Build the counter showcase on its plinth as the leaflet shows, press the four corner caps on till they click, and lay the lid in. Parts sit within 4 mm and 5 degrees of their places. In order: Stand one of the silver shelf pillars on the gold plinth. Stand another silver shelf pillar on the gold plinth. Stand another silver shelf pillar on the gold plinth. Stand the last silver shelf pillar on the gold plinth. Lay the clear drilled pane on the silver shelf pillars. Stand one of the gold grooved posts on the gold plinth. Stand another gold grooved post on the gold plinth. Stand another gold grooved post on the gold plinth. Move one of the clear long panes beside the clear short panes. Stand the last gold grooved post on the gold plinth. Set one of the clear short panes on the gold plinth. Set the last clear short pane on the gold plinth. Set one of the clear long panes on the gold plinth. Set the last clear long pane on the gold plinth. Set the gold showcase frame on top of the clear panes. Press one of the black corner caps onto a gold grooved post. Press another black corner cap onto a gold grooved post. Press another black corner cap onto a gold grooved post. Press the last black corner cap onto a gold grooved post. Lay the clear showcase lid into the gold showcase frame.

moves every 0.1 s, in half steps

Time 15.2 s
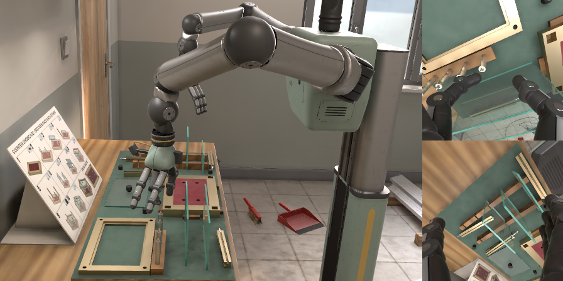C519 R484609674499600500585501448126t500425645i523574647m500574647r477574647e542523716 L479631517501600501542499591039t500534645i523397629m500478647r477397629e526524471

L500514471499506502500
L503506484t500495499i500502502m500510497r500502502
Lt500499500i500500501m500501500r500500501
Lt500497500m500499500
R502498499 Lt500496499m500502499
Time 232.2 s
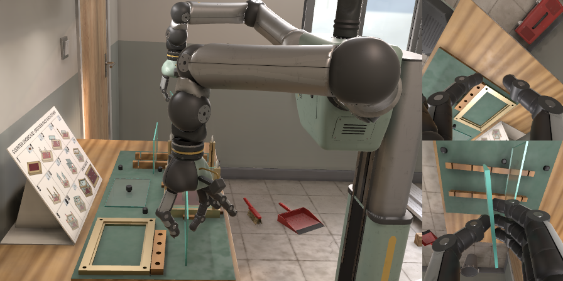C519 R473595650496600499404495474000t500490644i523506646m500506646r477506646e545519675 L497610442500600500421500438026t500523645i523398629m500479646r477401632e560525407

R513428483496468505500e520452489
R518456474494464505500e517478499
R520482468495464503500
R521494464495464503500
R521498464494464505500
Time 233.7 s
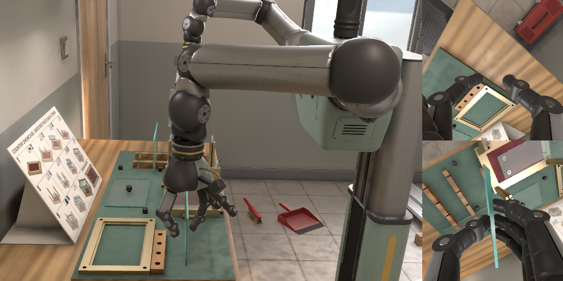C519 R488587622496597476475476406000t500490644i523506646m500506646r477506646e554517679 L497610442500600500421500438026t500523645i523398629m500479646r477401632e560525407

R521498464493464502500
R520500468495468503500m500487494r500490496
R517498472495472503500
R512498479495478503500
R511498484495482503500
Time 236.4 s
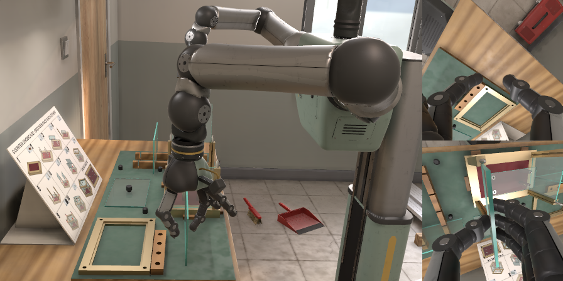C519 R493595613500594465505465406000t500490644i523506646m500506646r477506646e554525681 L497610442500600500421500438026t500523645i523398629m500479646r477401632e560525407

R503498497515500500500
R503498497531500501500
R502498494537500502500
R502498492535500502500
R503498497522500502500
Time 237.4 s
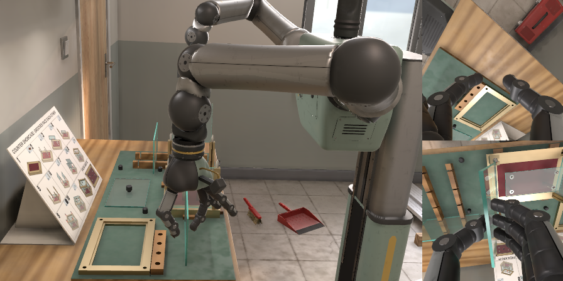C519 R493595612499600492506493400000t500490644i523506646m500506646r477506646e543513672 L497609442500600500421500438026t500523645i523398629m500479646r477401632e560525407

R502498492500500500500i500491497r500489495
R503498488496500501500
R504498487492500500500
R504500487492500500500
R504502487
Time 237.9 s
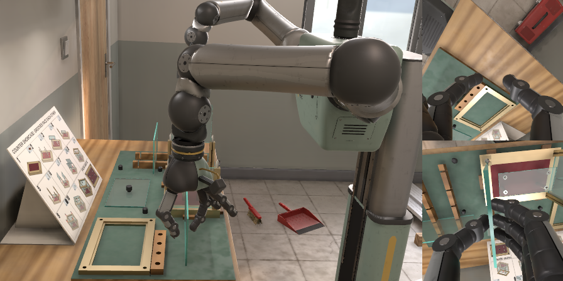C519 R493595609499599488506488401000t500490644i523506646m500506646r477506646e543514672 L497610442500600500421500438026t500523645i523398629m500479646r477401632e560525407

R504502487498500499500
R503500490
Ri500490495r500490495
hold
hold
hold
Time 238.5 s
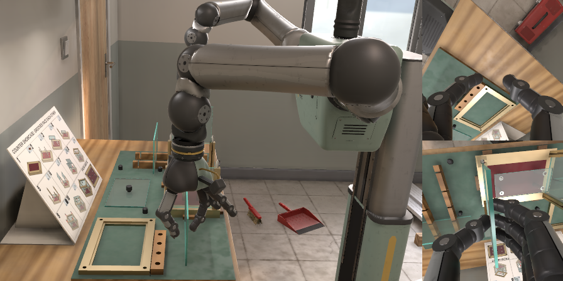C519 R493595607499599487506487401000t500490644i523506646m500506646r477506646e542514671 L497610442500600500421500438026t500523645i523398629m500479646r477401632e560525407

R502514501
R502532501e492508500
R502548501e488512499
R502556501e485518500
R504560501e484522499
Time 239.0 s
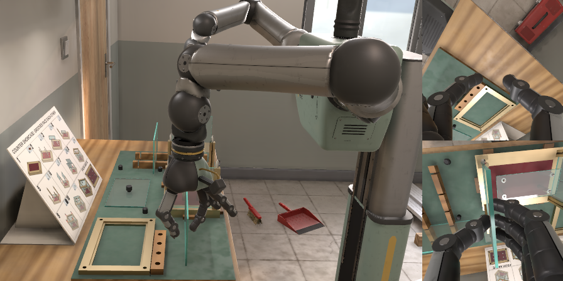C519 R493605607500599487505487401000t500490644i523506646m500506646r477506646e540517671 L497610442500600500421500438026t500523645i523398629m500479646r477401632e560525407

R504558501e481532501
R502558501500498500500e479540502
R502558501
R502550501e484534499
R504542501e487532500
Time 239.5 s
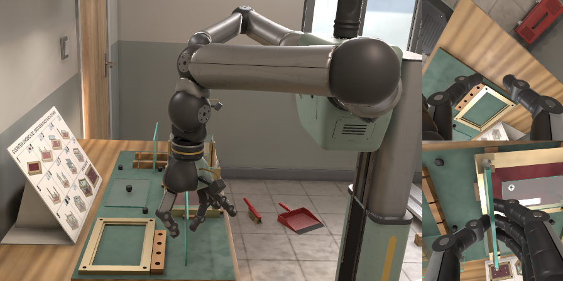C519 R493622607500599488506488401000t500490644i523506646m500506646r477506646e535526672 L497610442500600500421500438026t500523645i523398629m500479646r477401632e560525407

R504530501e490526499
R502518501500500500500
R502508501
hold
hold
Rt500515493i500492496m500490495r500492496
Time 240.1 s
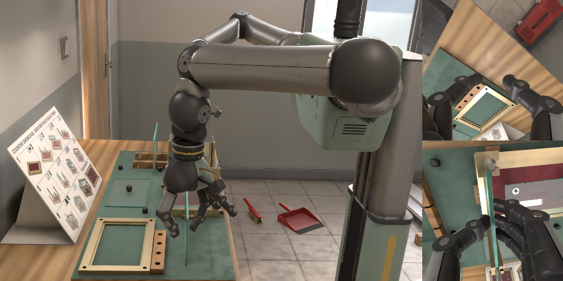C519 R493626607500599488506488401000t500489644i523507646m500506647r477506646e534530672 L497610442500600500421500438026t500523645i523398629m500479646r477401632e560525407

Rt500505498i500497499m500496499r500497499
Rt500499500i500501500m500501500r500501500
hold
Rt500499500i500501500m500501500r500501500
Ri500501500
Rt500497500i500503500m500503500r500503500
Rt500493500i500508500m500509500r500508500
Rt500492500
Rt500495501r500506500
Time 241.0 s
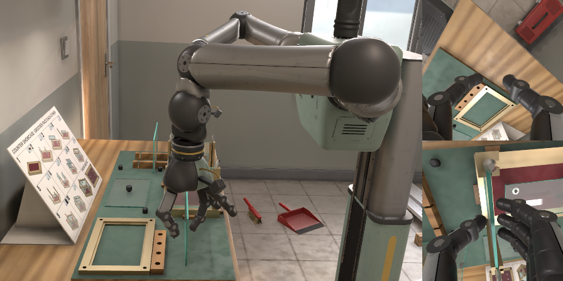C519 R493626607500599488506488401015t500482644i523514647m500515647r477514646e534530672 L497610442500600500421500438026t500523645i523398629m500479646r477401632e560525407

R502500501t500498501i500503500
Rt500501501
Rt500501500
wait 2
R502472501
R502444499500498500500
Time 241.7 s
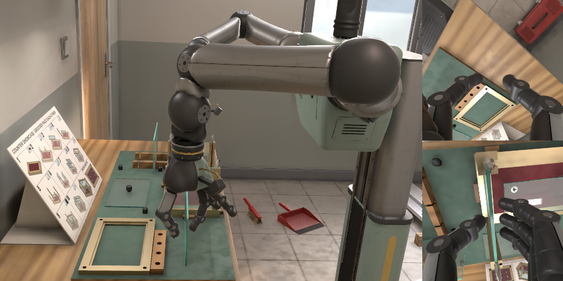C519 R493623607500599487506487401017t500482645i523516647m500517647r477516646e534529672 L497610442500600500421500438026t500523645i523398629m500479646r477401632e560525407

R504430493500490500500
R506430481500478500500
R503454453500470500500e472462467
R503484426501466502500m500499500e449462446
R502498413503464503500
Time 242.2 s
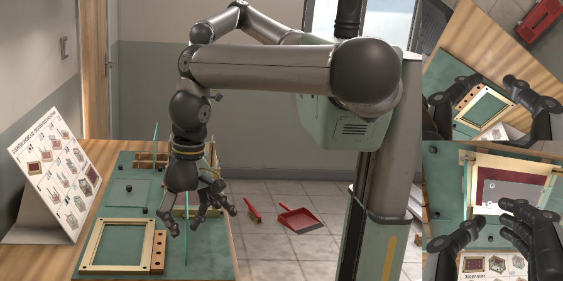C519 R494611595502599489531489406017t500482645i523516647m500516647r477516646e530520666 L497610442500600500421500438026t500523645i523398629m500479646r477401632e560525407

R501500411503464503500
R502498413501464502500
R505498412501462502500
R504498414501464502500e451480417
R502498413501464502500e457480412
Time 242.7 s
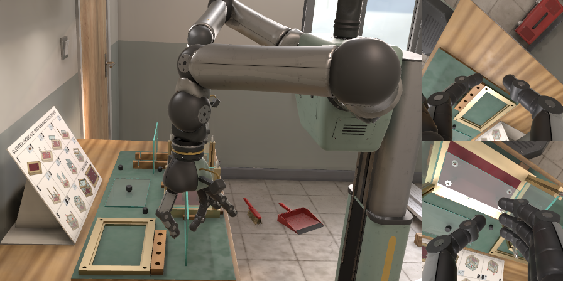C519 R494611570503600492562492422016t500482645i523516647m500516647r477516646e515514645 L497610442500600500421500438026t500523645i523398629m500479646r477401632e560525407

R502498413501464502500e461486412
R502500415501464502500e465490413
R502500415501464504500e472492411
R502498415501464504500e479490408
R504498414501464502500
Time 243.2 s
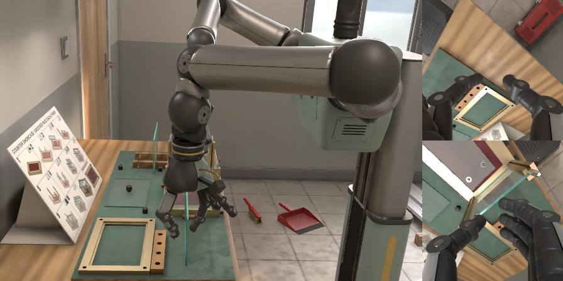C519 R494611546503600495585495447016t500482645i523516647m500516647r477516646e506511619 L497610442500600500421500438026t500523645i523398629m500479646r477401632e560525407

R504498414501464502500
R502498413501464504500
R502498415501464504500
R504498416501464502500
R503500420501464502500e512496408
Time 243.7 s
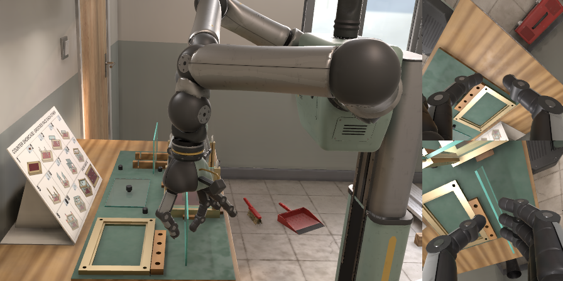C519 R495611521502600498598498479016t500482645i523516647m500516647r477516646e505510594 L497610442500600500421500438026t500523645i523398629m500479646r477401632e560525407

R502508434501466504500
R503518453501472504500
R501526473499476502500
R501528488499480502500
R501524498499486502500
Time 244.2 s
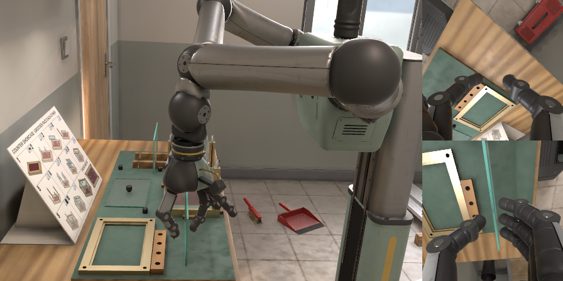C519 R495617511500600500600500503016t500482645i523516647m500516647r477516646e508512579 L497610442500600500421500438026t500523645i523398629m500479646r477401632e560525407

R503518503499490502500
R503508503
hold
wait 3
R501498504
hold
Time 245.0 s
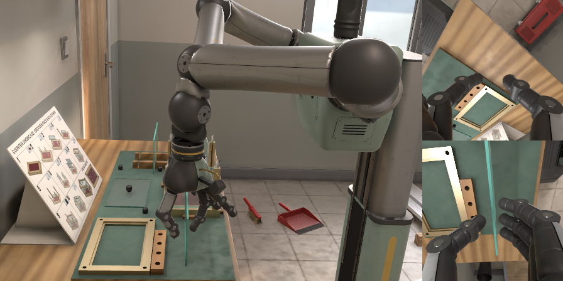C519 R495619511499600499600501506016t500482645i523516647m500516647r477516646e507513579 L497610442500600501421500438026t500523645i523398629m500479646r477401632e560525407

hold
hold
R503518503
R503538503
R501548502
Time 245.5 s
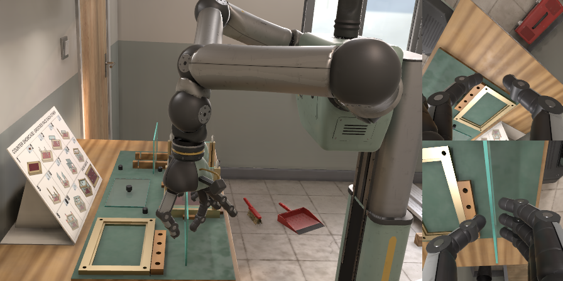C519 R495625512499600500600501506016t500482645i523516647m500516647r477516646e506516578 L497610442500600500421500438026t500523645i523398629m500479646r477401632e560525407

R501548502
R503540503
R503526503
R501512502
R501502502
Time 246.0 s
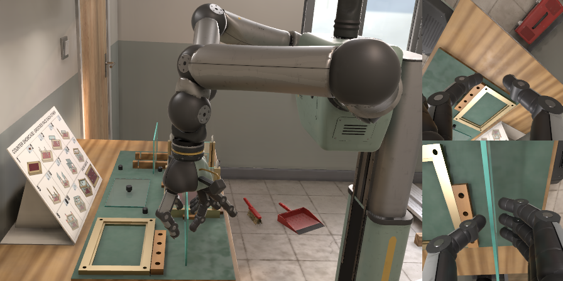C519 R495633512499600499600501506016t500482645i523516647m500516647r477516646e504522576 L497610442500600500421500438026t500523645i523398629m500479646r477401632e560525407

hold
Rt500502500i500498500m500497500r500499500
Rt500505500i500495500m500494500r500495500
hold
Rt500505500i500495500m500494500r500495500
Rt500505500i500495500m500494500r500495500
